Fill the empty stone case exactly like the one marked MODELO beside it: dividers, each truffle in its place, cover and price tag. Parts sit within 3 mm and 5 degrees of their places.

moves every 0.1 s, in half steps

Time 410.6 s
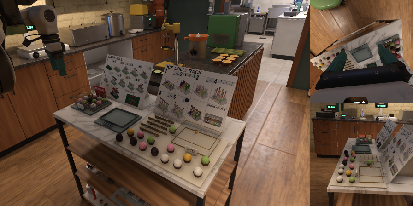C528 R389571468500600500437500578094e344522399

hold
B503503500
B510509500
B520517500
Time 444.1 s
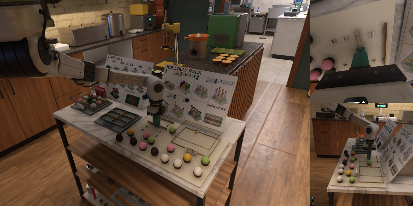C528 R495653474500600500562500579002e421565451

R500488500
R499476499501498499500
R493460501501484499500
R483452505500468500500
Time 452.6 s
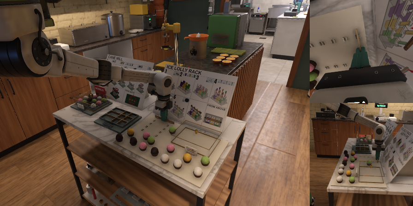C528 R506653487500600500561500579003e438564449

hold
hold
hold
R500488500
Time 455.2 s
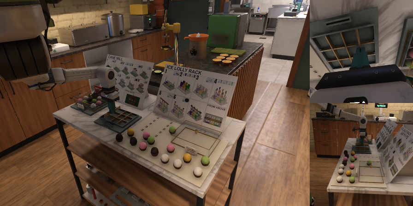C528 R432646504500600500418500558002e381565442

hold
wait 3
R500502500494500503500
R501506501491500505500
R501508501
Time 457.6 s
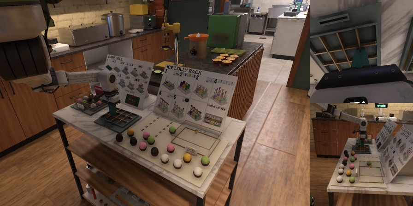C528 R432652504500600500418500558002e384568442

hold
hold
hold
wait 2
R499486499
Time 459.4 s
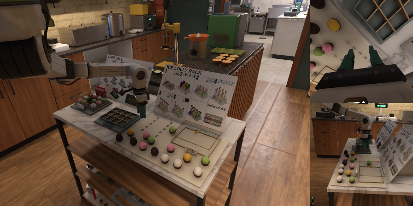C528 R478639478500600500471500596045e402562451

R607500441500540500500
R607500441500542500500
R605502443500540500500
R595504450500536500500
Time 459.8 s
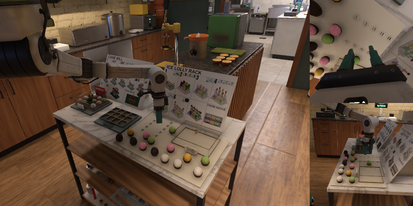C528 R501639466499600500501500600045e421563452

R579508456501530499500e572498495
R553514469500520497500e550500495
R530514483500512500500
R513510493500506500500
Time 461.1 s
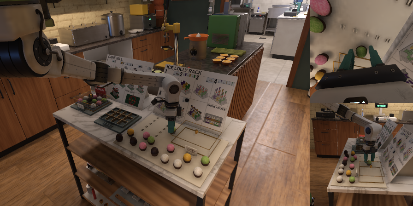C528 R513649459500600500518500598045e435566449

R500506500
hold
R500500500501500499497
hold
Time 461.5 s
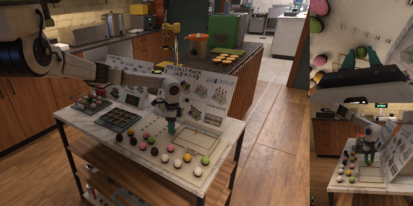C528 R513650459500600500518500598039e435567449

R499498499500500500497
hold
R501498499500500500497
hold
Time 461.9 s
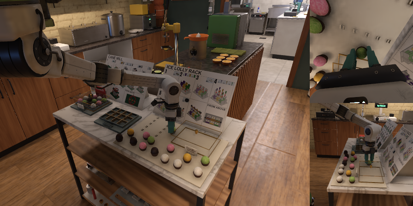C528 R513649459500600500518500598033e435567449

R500500500500500500497
hold
R500498500500500500497
R500490500
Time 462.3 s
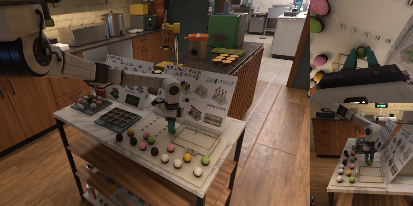C528 R513650459500600500518500598031e435567449

R500476500
R499450499
R493430504500498500500e482466519
R462434527500494500500e455464522
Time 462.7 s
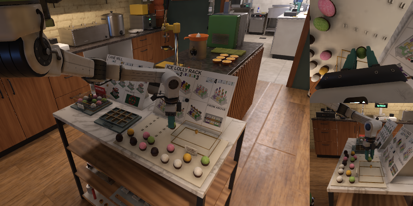C528 R513640459500600500518499598031e433563451

R426456553499488501500e429476517
R403478569499482501500e413488510
R397490571500480500500e414492504
R396498573500480500500e417494498
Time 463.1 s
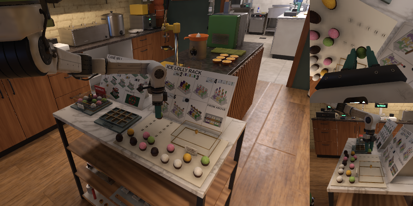C528 R495634472500600500506500600031e416559454

R396500573500478500500e422496493
R396500573500478500500e428496490
R397502571500478500500e435496489
R406506566500482500500e449498490
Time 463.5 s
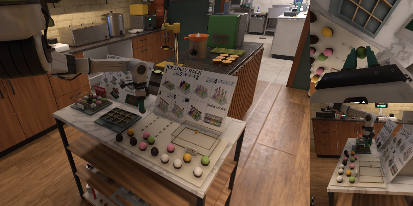C528 R473634488500600500491500600031e400558452

R420512555500486500500e464502490
R445516538500492500500
R470518520
R488512508501498501500
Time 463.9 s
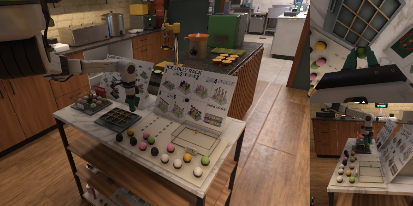C528 R461637497501600500484500599031e395559451

hold
hold
R500498500
hold
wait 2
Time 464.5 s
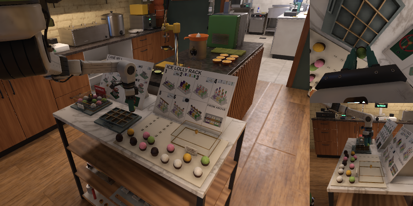C528 R460638497500600500483500599031e395559451

R499518499
R497538500
R499544499
R500536500
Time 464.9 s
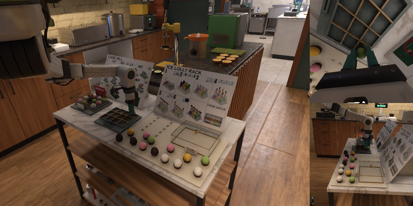C528 R460645497500600500483500599031e396563450

R500526500
R500518500500500500509
hold
R500502500
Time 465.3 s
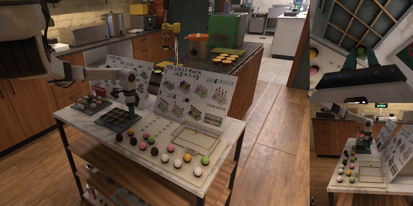C528 R460648497500600500483500599037e398565449

hold
hold
hold
R500482500
R502464496500500500505
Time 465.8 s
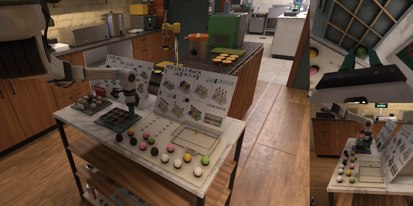C528 R460647497500600500483500599040e398564449

R509458478e483478505
R521464453e481482504
R538474424e485496498
R549488400e492508494
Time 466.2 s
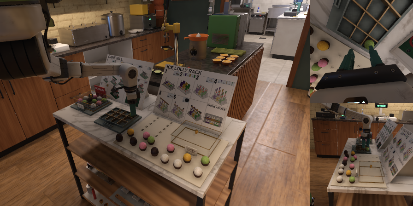C528 R464640488500600501483499599045e394561449

R553496390e503514494
R553498387e512516495
R553498387e519518496
R555498389e528520498
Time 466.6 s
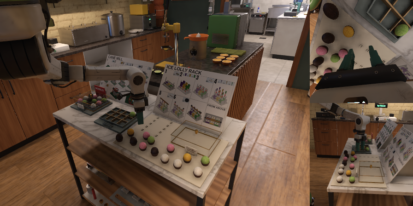C528 R475639464500600501483499599045e396564448

R553500390e534522498
R555500389e544524497
R552498389e551526496
R553500387e558528495
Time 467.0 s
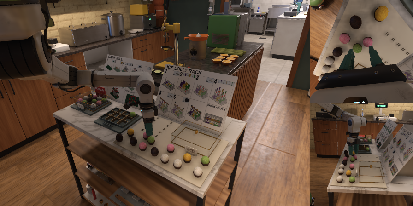C528 R486639441500600500483500599045e405570448

R553500390e564528492
R553502390e568530488
R547504401e566528485
R540508416e559526484
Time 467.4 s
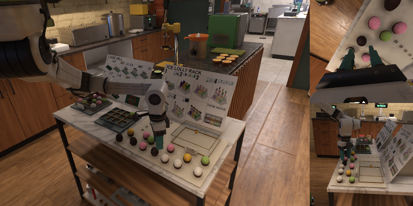C528 R497640418500600500483500599045e419576445

R528510442e542520486
R515512467
R506508486
hold
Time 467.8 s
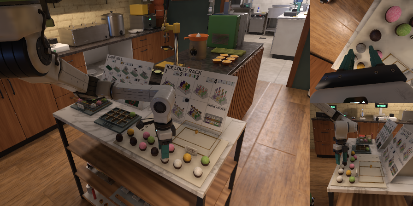C528 R501642409500600500483500599045e425579443

hold
R500500500
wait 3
R500518500
R501534499
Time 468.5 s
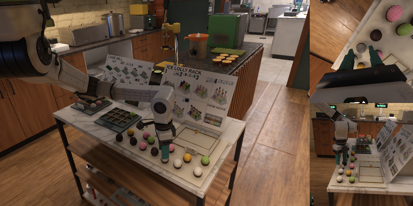C528 R501643409500600500483500599045e425579442

R500536497
R499526499500500500497
R500514500
R501506501
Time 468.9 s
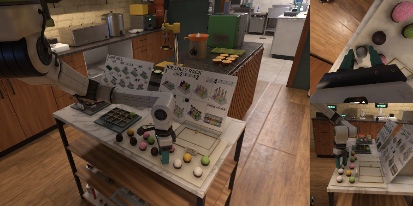C528 R501649409499600500483500599045e425582441

hold
hold
R499500499501500499497
hold
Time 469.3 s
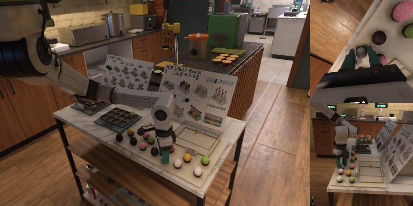C528 R501650409500600500483500599039e425582441

R500498500500500500497
hold
R500500500500500500497
hold
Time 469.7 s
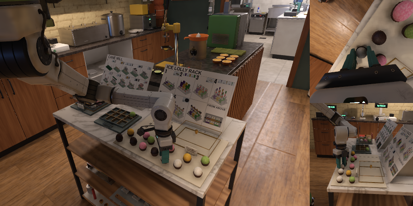C528 R501649409500600500483500599033e425582441

R500500500500500500497
R500498500
R500490500
R500476500
R497452503
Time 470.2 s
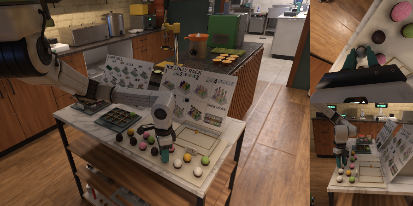C528 R501647409500600500483500599032e425581441

R492434512
R474442549e465462527
R455464586e434458529
R441482607e416462521
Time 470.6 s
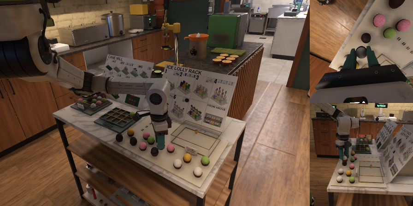C528 R496636419500600500483500599032e418574446

R438494610e416468513
R439498611e422470507
R440498611e429472503
R440498611e439472502
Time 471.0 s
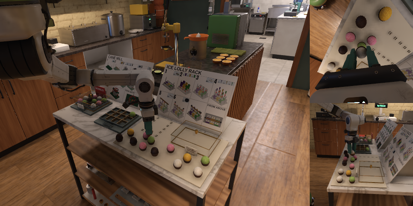C528 R483635442500600500483500599032e401568448

R440498611e448472500
R440498611e455476498
R441498610e463478499
R441500610e473480500
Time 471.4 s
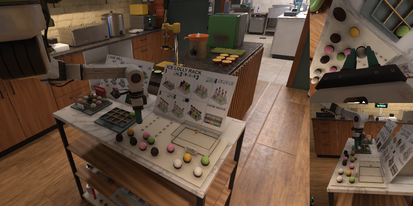C528 R473635463500600500483500599032e392562448

R441498610e480480502
R440498611e487480504
R440500608
R446504597
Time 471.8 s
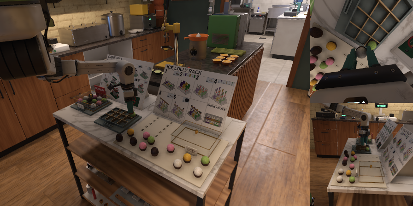C528 R459635490500600500483500599032e389559449

R455508583
R470512558
R483514532
R495510513
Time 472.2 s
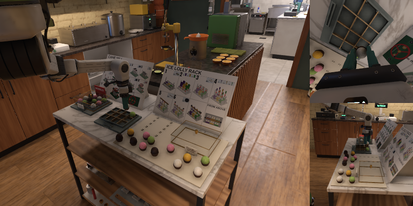C528 R451638503500600500483500599032e392559450

R498502504
hold
hold
hold
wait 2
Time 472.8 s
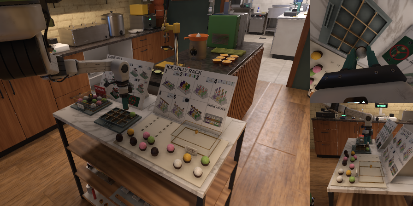C528 R451638504500600500483500599032e392559450

R501520499
R501538499
R500544497
R499536499e513512499
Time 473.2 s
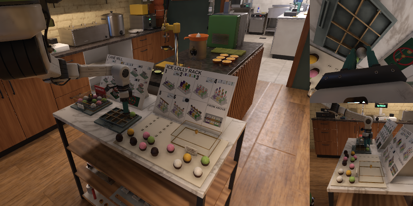C528 R451645504500600500483500599032e394562449

R500528500
R500518500500500500508
R500508500
hold
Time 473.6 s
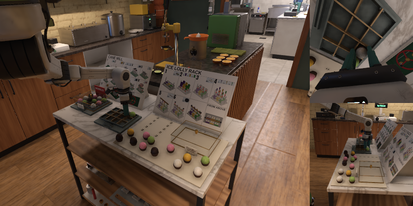C528 R451649504500600500483500599036e395563449

hold
hold
hold
R500482500
R502464496500500500505
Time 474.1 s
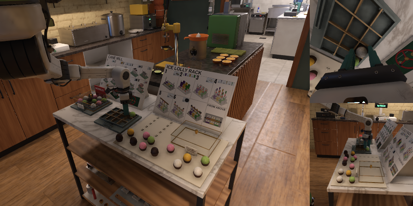C528 R451646504500600500483500599040e395563449

R508456473
R520462443
R534476411e466496490
R542488387e472504488
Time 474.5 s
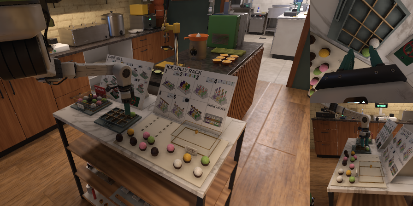C528 R456640490500600501483499599045e389561448

R545496376e482512487
R545498373e492516488
R545500373
R545500373
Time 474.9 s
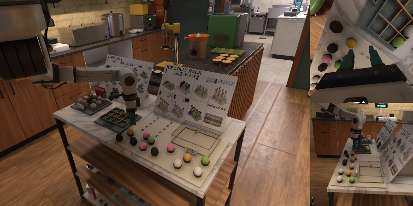C528 R465639463500600501483499599045e386564445

R547500374
R547500374
R542504384e537526498
R536506401
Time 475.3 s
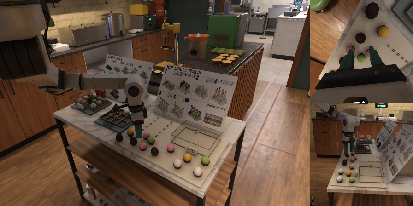C528 R474640438500600500483500599045e391570444

R525512430
R516514458
R506510483
hold
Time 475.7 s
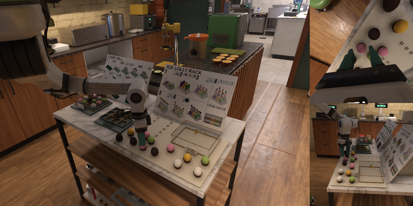C528 R477642430500600500483500599045e396574443

hold
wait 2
R500518497
R500534497
R501536499
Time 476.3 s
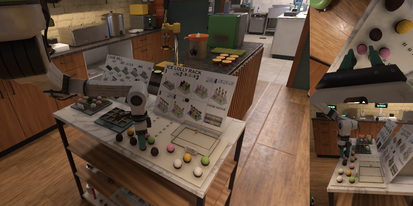C528 R477646429500600500483500599045e396576442

R500524500500500500497
R499514499
R500506500
R500502500500500500497
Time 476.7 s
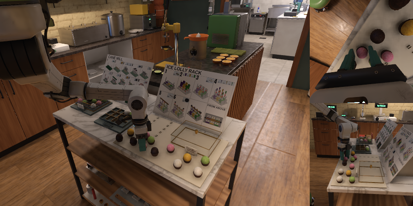C528 R477650429500600500483500599042e396577441

hold
R500498500500500500497
hold
R500498500500500500497
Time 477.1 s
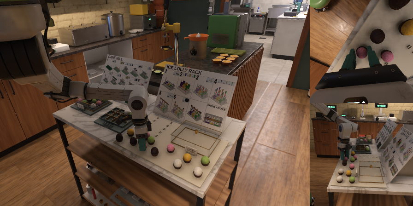C528 R477650429500600500483500599036e396577441

R500500500
R500500500500500500497
hold
hold
R500490500500500500497
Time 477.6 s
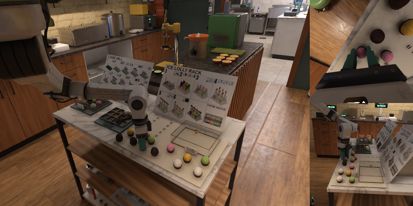C528 R477650429500600500483500599031e396577441

R499476501
R497450506
R492432518
R474442557
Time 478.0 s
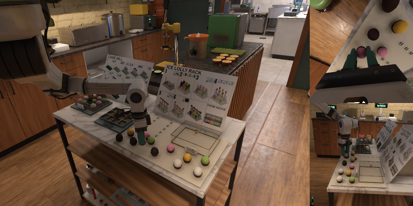C528 R477640431500600500483500599030e395573443

R454466597
R445484620e449456507
R446492624e457460504
R446498624e466468502
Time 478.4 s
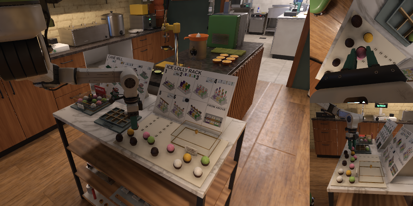C528 R467635454500600499483501599030e386564445

R443498624e476476501
R443498624e484478504
R445498623e496480507
R445500623e505480512
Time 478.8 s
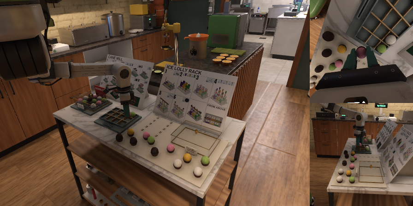C528 R455635481500600499483501599030e383560446

R445500620e512482513
R449502610
R457506598
R471512568
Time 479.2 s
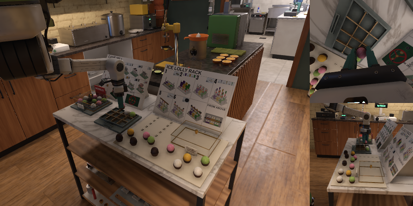C528 R445636505500600499483501599030e387557449

R483514540
R494510517
hold
hold
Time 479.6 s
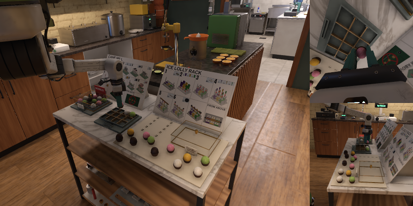C528 R442638510500600500483500599030e390558450

hold
R500500500
hold
hold
hold
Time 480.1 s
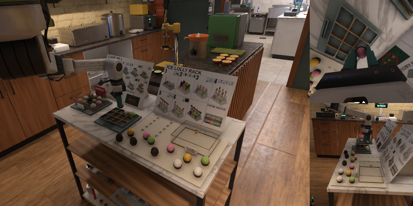C528 R442638510500600500483500599030e390558450

R500520500
R500538500
R501544499
R500536500
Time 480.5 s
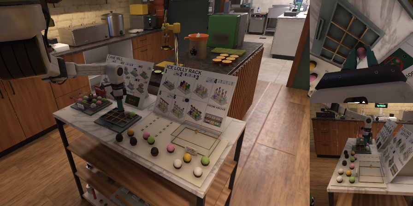C528 R443645510500600500483500599030e393561449

R499526499
R500516500500500500509
R500508500
R500502500
